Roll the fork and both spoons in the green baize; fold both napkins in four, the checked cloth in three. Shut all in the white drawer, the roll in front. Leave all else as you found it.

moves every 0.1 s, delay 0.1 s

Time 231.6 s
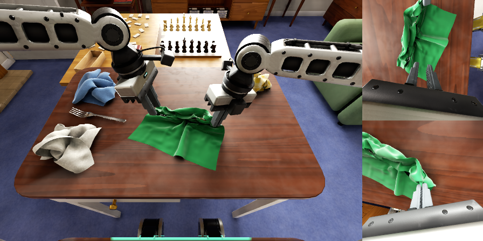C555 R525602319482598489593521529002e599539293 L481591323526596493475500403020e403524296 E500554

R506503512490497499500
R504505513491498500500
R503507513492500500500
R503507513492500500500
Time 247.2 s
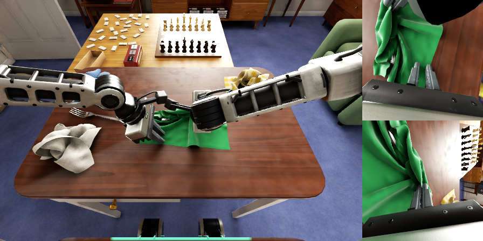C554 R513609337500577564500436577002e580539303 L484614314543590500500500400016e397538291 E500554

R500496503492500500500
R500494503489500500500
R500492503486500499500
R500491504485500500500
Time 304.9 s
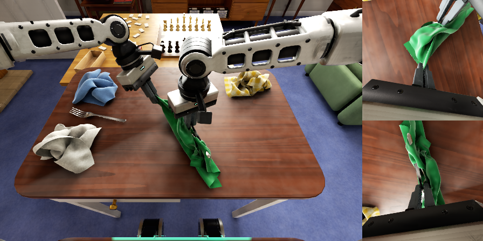C555 R506601318499600501410499457008e575529306 L479599338539590481456500410002e408535299 E500554

hold
hold
hold
hold
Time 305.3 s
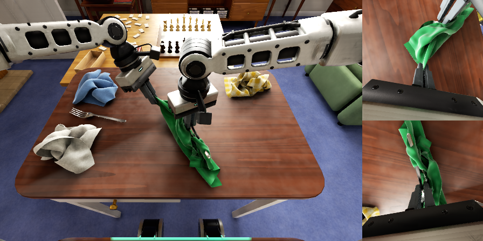C555 R506601318499600501410499457008e575529306 L479600338539590481458499409002e407535299 E500554

hold
hold
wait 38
R502501499499502499500 L498499501
R503501499499504499500 L498499500501499501500
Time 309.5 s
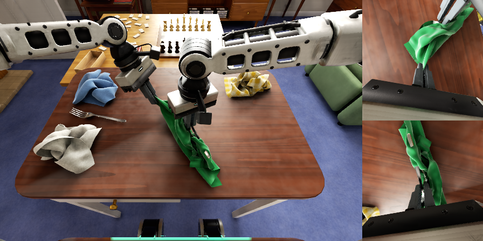C555 R506601318499600501409499458008e575529306 L479599338539590481458499409002e407535299 E500554

R504501500499507499500 L498499499501498501500
R504501502499510499500 L497499498
R505501503499513499500 L497499498500498501500
R505501503499514499500 L498499497500497501500
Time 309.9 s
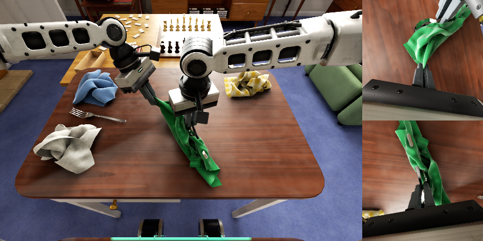C555 R506601319499600500405499468008e576530305 L478599337538591483459500409002e406534298 E500554

R505500503500514499500 L498500497501497501500
R505500503500514499500 L498500497501498501500
R505500503499515499500 L498499497501498502500
R505501504499515499500 L498499496
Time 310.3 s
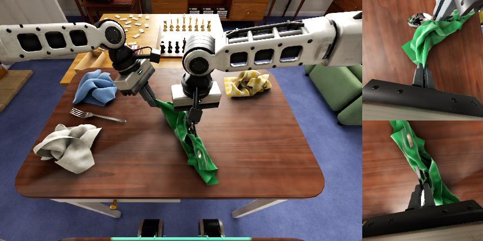C555 R508601320499600500400499491008e577530305 L478599335537592485463500407002e405533297 E500554

R506501504500515499500 L497499496500498501500
R506500504500515499500 L497500497500497501500
R506500503499515499500 L497500497501497501500
R508501503499515498500 L496500497500497501500
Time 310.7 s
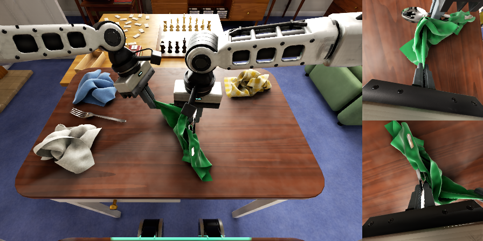C555 R509600322498600500401498512008e578531305 L478599333536592487465500406002e403533296 E500554

R509501503499515498500 L495500498500497501500
R510502503500515498500 L495500499500497501500
R511502503500515498500 L494500499500496502500
R512502503499515498500 L493500499500496502500
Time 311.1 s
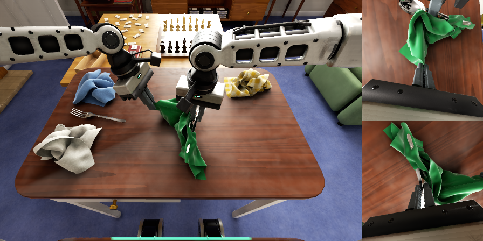C555 R511600323498600501404498529009e579531304 L478600332536592488469500405002e403532296 E500554

R513502503499516498500e506496498 L492500499500496502500
R509500503500515499500e506495498 L496499498500496501500
R507499503500514500500 L497500498500496501500
R507500503500514500500 L497500499500497500500e498495499
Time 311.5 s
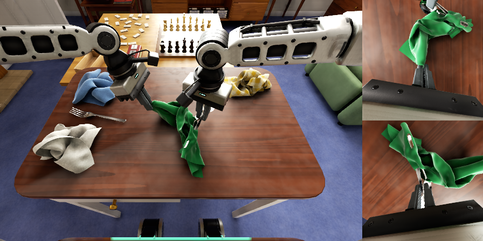C555 R515600324500600500413500550008e582529303 L476599332535593490475499403002e401531295 E500554

R507500503500514500500 L498501498500497500500e497495498
R507499503500514500500 L498501498501496501500
R506499503500514500500 L497501498500496501500
R506500502500514500500 L497500498500497501500
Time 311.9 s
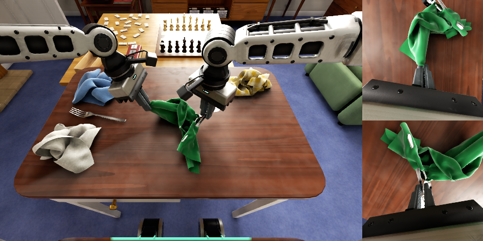C554 R518600325500600500428500569008e585530302 L474599331534594493481500402002e399529294 E500554

R507500502500514500500 L497500498500497501500
R507500502500514500500 L497500498500496501500
R506500502500514500500 L496501497500496501500
R506500501500514499500 L495501497500496501500
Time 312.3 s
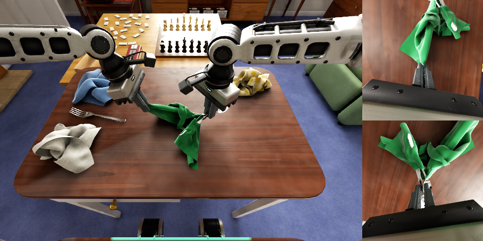C555 R521600326499600500442500581008e587530301 L473599330534594494485499401002e398529293 E500554

R507500501500513499500 L495501497500496501500
R509500501500513499500 L494501498500496501500
R509500501500514499500 L493501498500496501500
R510501501500515498500e504498498 L492501498500495502500
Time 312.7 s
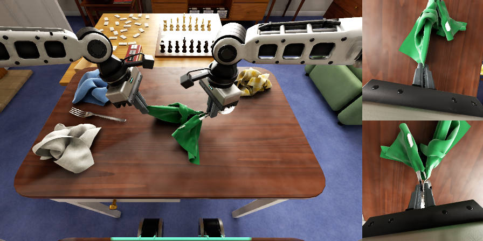C555 R522600327498600500459499591008e588530300 L472599329534594496491500400002e396529292 E500554

R512502501500515498500e506496497 L491501497500495502500
R512501501500514498500 L491501497500496502500
R511501501499513498500 L491501498500496502500
R508500501499512498500 L493500498500496502500
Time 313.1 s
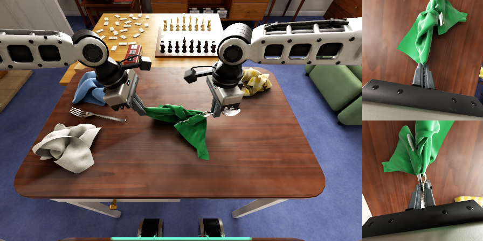C554 R526600327499600500479500598008e591530299 L470600327532595499497500400002e395528290 E500554

R504500500500509499500 L497500498
R503500501500505500500
R501500500500502500500 L499501499500499500500
hold
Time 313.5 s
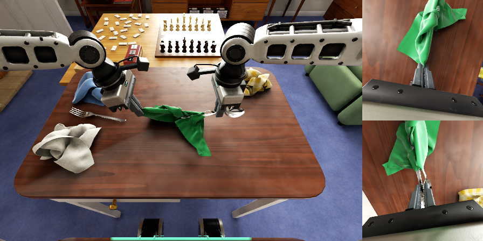C555 R527600327500600500491500600008e592530299 L469600327531595500500500400002e393528289 E500554

hold
hold
hold
hold
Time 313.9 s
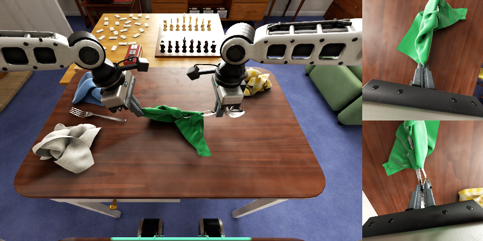C555 R527600327500600500491500600008e592530299 L469600327531595500501500400002e393528289 E500554

hold
hold
hold
hold
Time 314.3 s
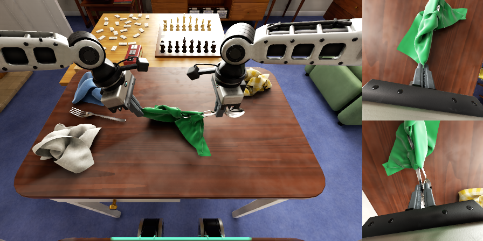C555 R527600327500600500491500600008e592530299 L469600327531595500501500400002e393528289 E500554

hold
hold
hold
hold
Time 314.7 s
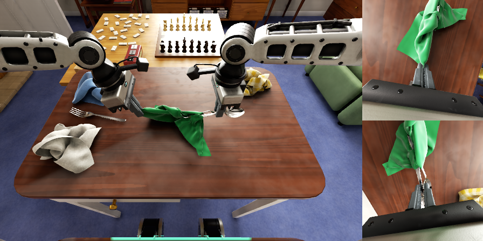C555 R527600327500600500491500600008e592530299 L469600327531595500501500400002e393528289 E500554

hold
hold
hold
hold
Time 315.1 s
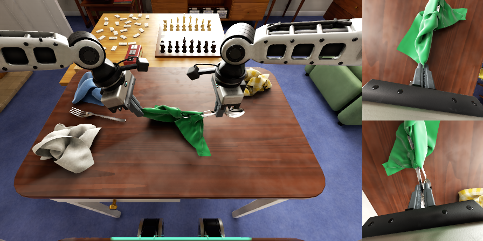C555 R527600327500600500491500600008e592530299 L469600327531595500501500400002e393528289 E500554

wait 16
R501500500
R502501500 L499501500
R503502500 L497502500
R503503500 L496503499
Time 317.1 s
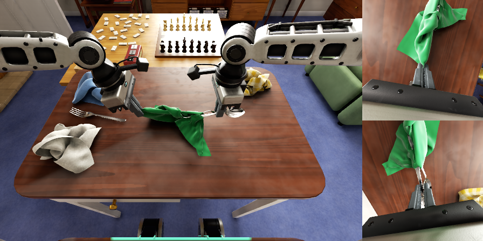C555 R528600327500600500490500600008e592530298 L468600327531595500500500400002e393528289 E500554

R504503500 L495504499
R505503500 L495504499
R505504500 L495504499
R506504500 L495504499
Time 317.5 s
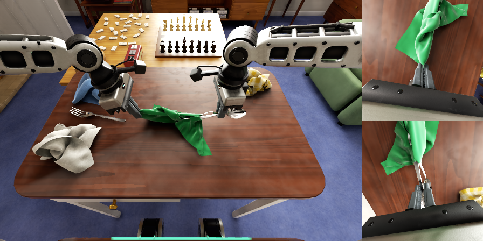C555 R529602327500600500490500600008e593530298 L467602326531595500501500400002e392529288 E500554

R506504500 L495504499
R505504500 L495504499
R505504500 L495504498
R505503500 L495504498
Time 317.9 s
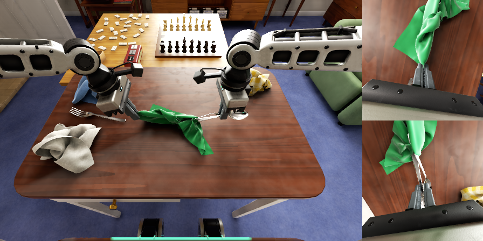C555 R531603327500600500490500600008e594531297 L465603326531595500501500400002e391529287 E500554

R505503500 L495504499
R506504500 L494505499
R506504500 L494504499
R506503500 L494503499
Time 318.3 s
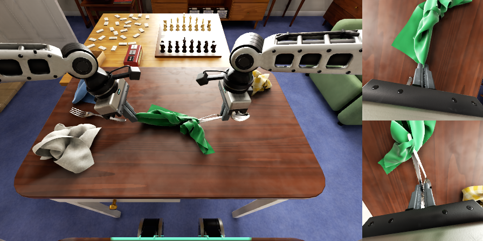C555 R533605327499600500490500600008e596532296 L463606325532595500500500400002e390531285 E500554

R506502501 L494502500
R505502501 L495502501
L496501501
R504501500
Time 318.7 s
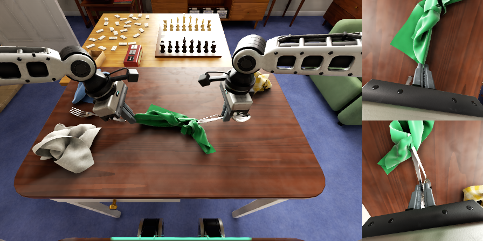C555 R534606327499600500490500600008e597533296 L462607325532595500500500400002e389531285 E500554

hold
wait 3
R505500500
R506501500 L496500500
R507501501
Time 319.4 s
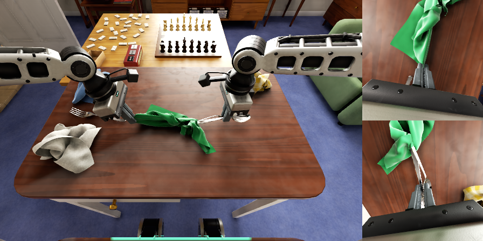C555 R534606327498600500490500600008e597533295 L462607325532595500500500400002e389531285 E500554

R508501501 L495501500
R510501501 L494501500
R510502500 L494501499
R510502500 L494501499
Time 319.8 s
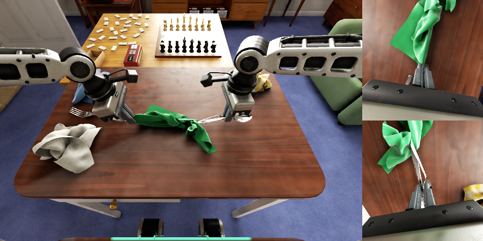C555 R535606327498600500490500600008e598533294 L462607324532595500500500400002e389531284 E500554

R512502500
R510502500 L495501500
R508501500 L496501499
R508501501
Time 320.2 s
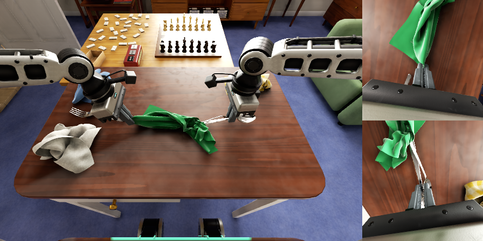C555 R539607327499600500491500600008e600533293 L460608324532595500500500400002e388531283 E500554

R506501501 L497500499
R506501500 L497500499
R505500499 L498500499
R504500500 L499501500
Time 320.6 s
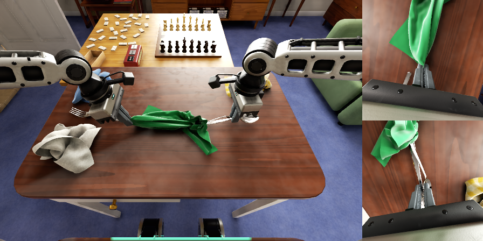C555 R541607327500600500491500600008e601533292 L459608324531595500501500400002e387531283 E500554

hold
hold
hold
hold
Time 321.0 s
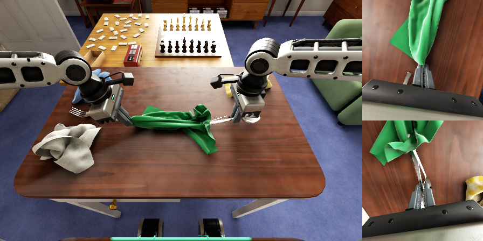C555 R542608327500600500491500600008e602533292 L459608323531595500501500400002e387531282 E500554

R501500500
hold
hold
hold
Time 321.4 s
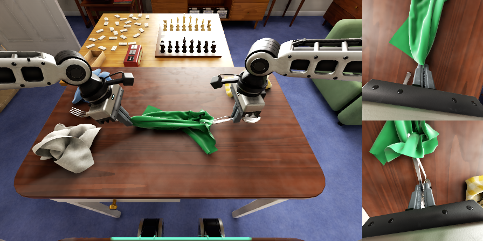C555 R542608327500600500491500600008e602533292 L459608324531595500501500400002e387531283 E500554

hold
hold
hold
hold
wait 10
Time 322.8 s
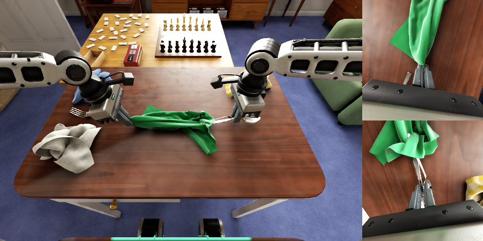C555 R542608327500600500491500600008e602533292 L459608324531595500501500400002e387531283 E500554

hold
hold
hold
hold
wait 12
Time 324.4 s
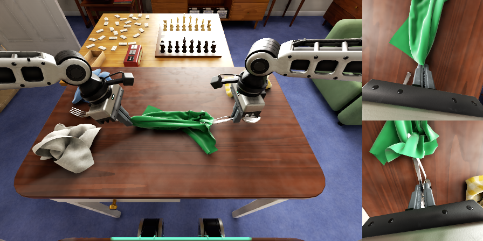C555 R542608327500600500491500600008e602533292 L459608324531595500501500400002e387531283 E500554

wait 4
R501500500
R502500500
R504500500
R506500500
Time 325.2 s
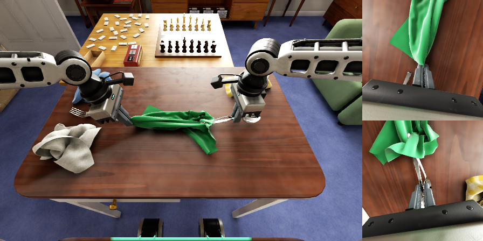C555 R543608327500600500491500600008e602533292 L459608324531595500501500400002e387531283 E500554

R507500500
R508500500
R509500501
R509500501
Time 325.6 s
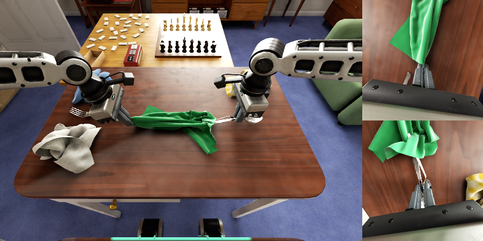C555 R544607327499600500491500600008e604533290 L459608324532595500500500400002e387532283 E500554

R509500501e504496497
R509500500e504495497
R509500500 Le500497500
R509500501
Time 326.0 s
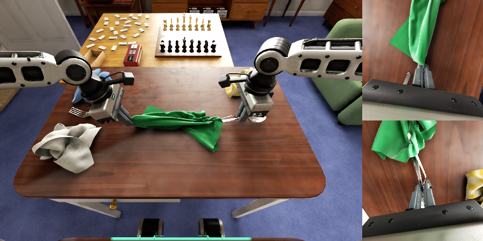C555 R548607328499600500491500600008e605531289 L459608324532595500501500400002e387531283 E500554

R510501501
R510501501
R509500501
R510500501
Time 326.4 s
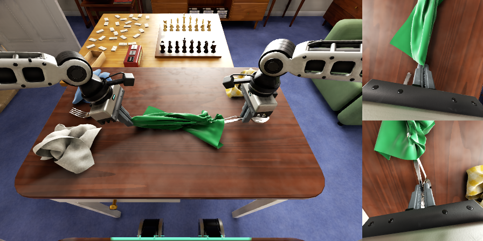C555 R550608328499600500490500600008e607532287 L460608324532595500500500400002e388531283 E500554

R510500500
R507500500
R504500500
R503500501
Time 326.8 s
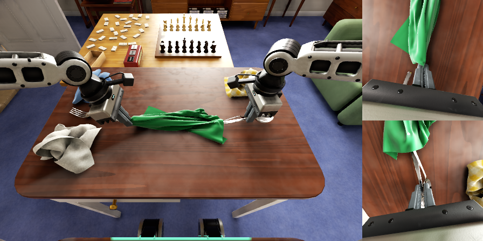C555 R553608328500600500491500600008e608531286 L459609324531595500501500400002e387531283 E500554

hold
hold
hold
hold
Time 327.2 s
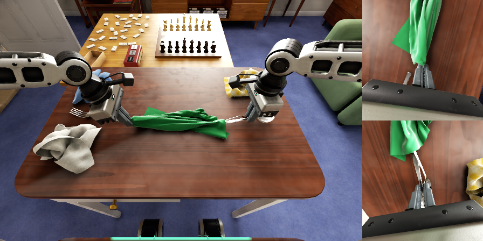C555 R554608328500600500491500600008e608531286 L459609324532595500501500400002e387531283 E500554

R502500500
R503500500
R505500500
R507499500
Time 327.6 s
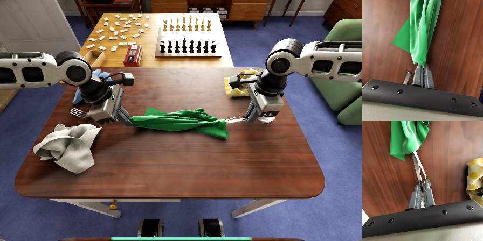C555 R554608328500600500491500600008e608532286 L459609324532595500501500400002e387531283 E500554

R509499500
R509500500
R510500500
R509500500
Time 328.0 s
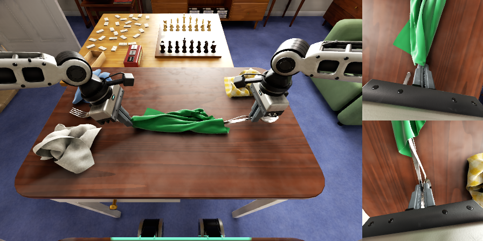C555 R558608328500600500491500600008e610531284 L459609323531595500501500400002e387531283 E500554

R509499500
R508500500
R508500500
R507500500
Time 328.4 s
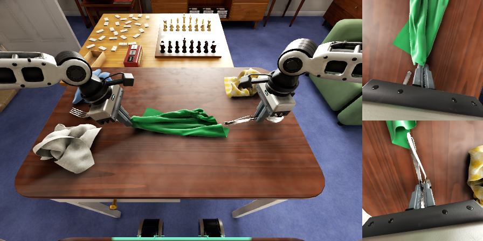C555 R562608328500600500491500600008e612531282 L459609324531595500501500400002e387531283 E500554

R505499500
R503500500
hold
hold
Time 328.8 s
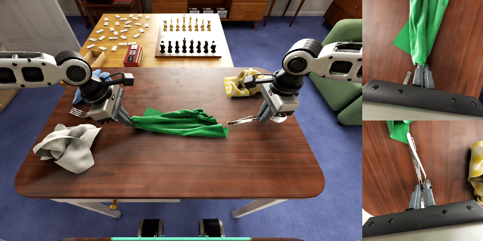C555 R564608328500600500490500600008e613531280 L459609324531595500501500400002e387531283 E500554

hold
R500499500
hold
hold
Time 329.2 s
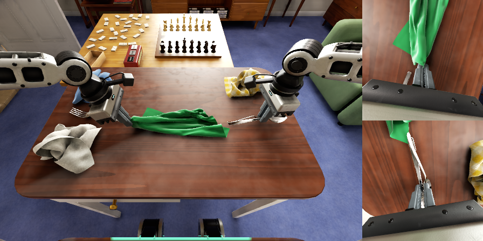C555 R564608328500600500491500600008e613531280 L459609324531595500501500400002e387531283 E500554

R500500500
R500500499
R501500495
R502499489
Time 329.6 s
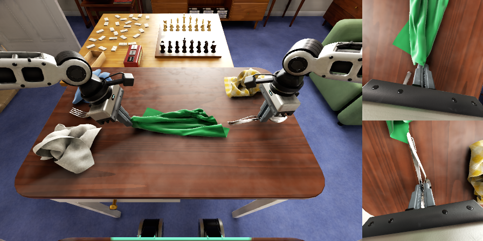C555 R564608328500600500491500600008e613531280 L459609324531595500501500400002e387531283 E500554

R504499482 L500501499
R506499477500499500500
R506499472 L500501499
R506499470500499500500 L500501500
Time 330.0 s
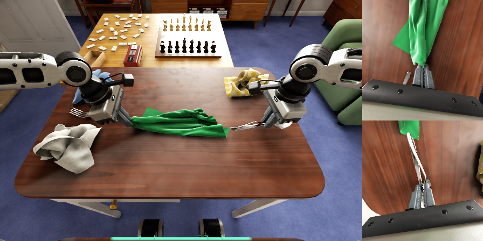C555 R566608320500600500490500599008e618531273 L459609323531595500501500400002e387532283 E500554

R506499470 L500502500
R506499471499499500500 L500502500
R506501473499498500500 L500502500
R505503476 L500503500
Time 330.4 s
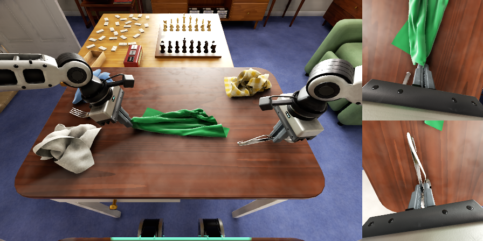C555 R569607307500600500488500599008e623531263 L459610323531595500501500400002e388532283 E500554

R503506481 L500504500
R501508487 L500504500
R501508492 L500505500
R500508496 L500505500
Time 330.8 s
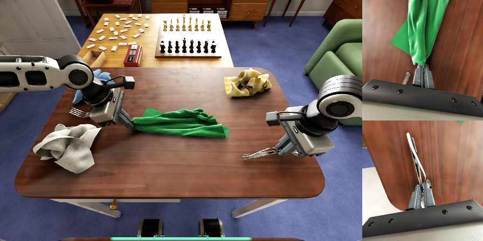C554 R570610300500600500487500599008e625532259 L459611323531595500501500400002e388532283 E500554

R500507499 L500504500
R500505500 L500503500
hold
R500503500 L500501500
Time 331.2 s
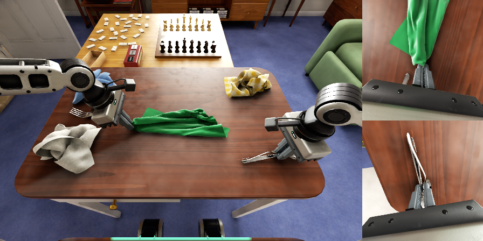C554 R570612299500600500487500599008e625533259 L459613323531595500501500400002e388533283 E500554

hold
hold
hold
R500502500500500500522 L500500500500500500522
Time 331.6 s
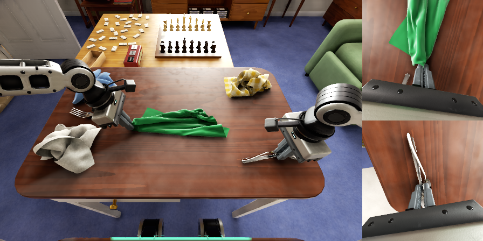C554 R570612299500600500487500599008e625533259 L459613323531595500501500400002e388533283 E500554

hold
hold
hold
hold
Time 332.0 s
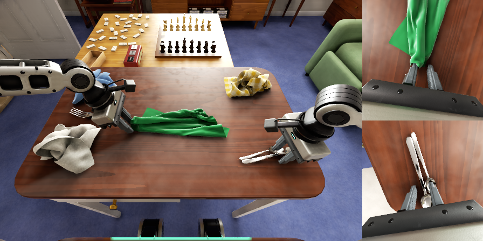C555 R570613299500600500487500599030e625533259 L459613323531595500501500400024e388533283 E500554

hold
hold
R500495500 L499496500500500501500
R500490500 L497490500
